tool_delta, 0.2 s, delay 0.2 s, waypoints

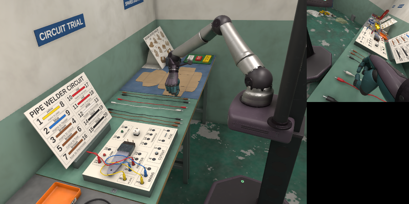R 97 715 1307, 16 98 -7, -37 -1 -93, 0, tips 18 37 107, 19 56 108, 6 43 74, -10 40 66, -21 39 59. Base. Camera 1591, -3 50 87, 100 7 0

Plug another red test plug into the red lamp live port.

R495485557500500501501t500500500i499499500m500500500r500501500l501500499 B500501500
